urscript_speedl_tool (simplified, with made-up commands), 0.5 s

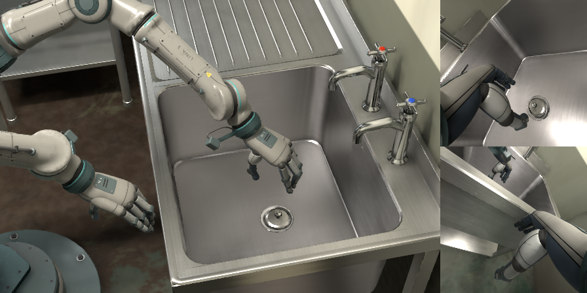R -228 1047 784, 0 100 0, 100 0 -8, 93, tips 15 -10 122, 21 103 119, 4 105 123, -13 105 119, -28 101 98. L 79 1118 924, 7 100 -3, -88 7 47, 69, tips 15 -5 122, 21 -90 123, 4 -90 123, -12 -89 120, -28 -90 104. Camera 1252, -2 73 68, 100 3 0

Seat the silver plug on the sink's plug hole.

right: speedl(in_tool([0.000, 0.000, 0.000, 0.00, 0.00, 0.00]), a=5)
right: rq_move(0)
right: set_thumb([0.000, 0.000, 0.000])
right: set_index([0.000, 0.000, 0.000])
right: set_middle([0.000, 0.000, 0.000])
right: set_ring([0.000, 0.000, 0.000])
right: set_little([0.000, 0.000, 0.000])
left: speedl(in_tool([-0.001, 0.008, -0.036, 0.00, 0.00, 0.00]), a=5)
left: rq_move(64)
left: set_thumb([0.000, 0.000, 0.000])
left: set_index([0.000, 0.000, 0.000])
left: set_middle([0.000, 0.000, 0.000])
left: set_ring([0.000, 0.000, 0.000])
left: set_little([0.000, 0.000, 0.000])
